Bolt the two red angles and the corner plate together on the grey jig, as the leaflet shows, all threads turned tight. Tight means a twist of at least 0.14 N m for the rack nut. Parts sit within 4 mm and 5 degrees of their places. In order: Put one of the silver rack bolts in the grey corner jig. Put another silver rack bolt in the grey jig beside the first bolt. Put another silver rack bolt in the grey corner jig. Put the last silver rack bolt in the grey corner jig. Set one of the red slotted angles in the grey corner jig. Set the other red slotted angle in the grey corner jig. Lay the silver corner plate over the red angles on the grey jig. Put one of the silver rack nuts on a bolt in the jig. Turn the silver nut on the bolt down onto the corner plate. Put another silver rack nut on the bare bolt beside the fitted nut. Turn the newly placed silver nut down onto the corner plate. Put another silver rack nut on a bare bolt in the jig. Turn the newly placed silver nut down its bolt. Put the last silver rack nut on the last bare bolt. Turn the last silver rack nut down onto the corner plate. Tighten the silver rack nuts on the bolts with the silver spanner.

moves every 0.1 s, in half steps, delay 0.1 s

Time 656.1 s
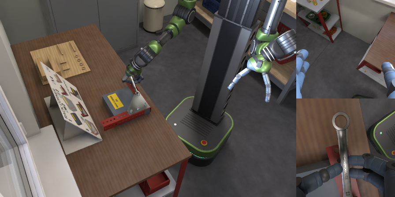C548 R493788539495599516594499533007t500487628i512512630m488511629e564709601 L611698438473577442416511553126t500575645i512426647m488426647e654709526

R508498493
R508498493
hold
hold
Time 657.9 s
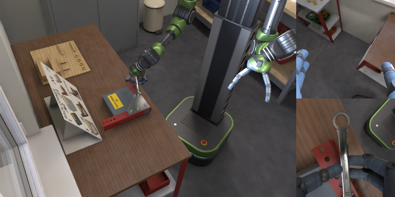C548 R498788538498599517599499514007t500487628i512512630m488511629e564709600 L611698438473577442416511553126t500575645i512426647m488426647e654709526

R518500503500520500500
R518498503500522500500
R518498503500522500500
R518498503500522500500
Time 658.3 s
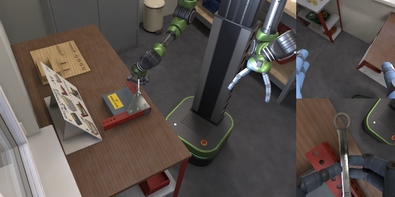C548 R501789538500599517600499502007t500487628i512511630m488511629e564709599 L611698438473577442416511553126t500575645i512426647m488426647e654709526

R517498501500522500500
R517498501500522500500
R517498501500520500500
R517498501500520500500
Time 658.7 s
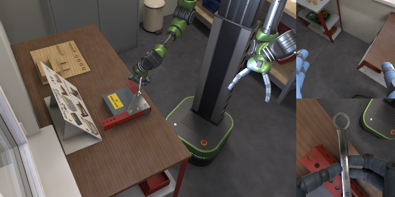C548 R504789538502599517599500490007t500487628i512511630m488511630e564709598 L611698438473577442416511553126t500575645i512426647m488426647e654709526

R517498501500522500500
R516498499500522500500
R518498498499522498500
R518498498499522498500
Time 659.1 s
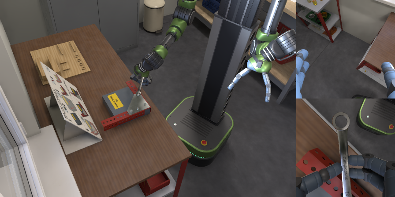C548 R506788538504599516598500479007t500487628i512511630m488511630e563709597 L611698438473577442416511553126t500575645i512426647m488426647e654709526

R518498498500522500500
R516498497500520500500
R516498497500520500500
R516498497500520500500
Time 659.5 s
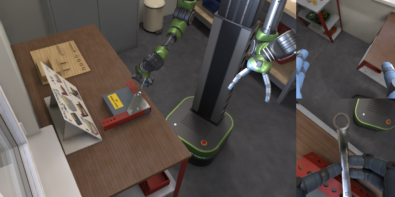C548 R508788537506599516595499469007t500487628i512511630m488511630e563709595 L611698438473577442416511553126t500575645i512426647m488426647e654709526

R516500497500522500500
R518500496500522500500
R517498494500522500500
R517498494500520500500
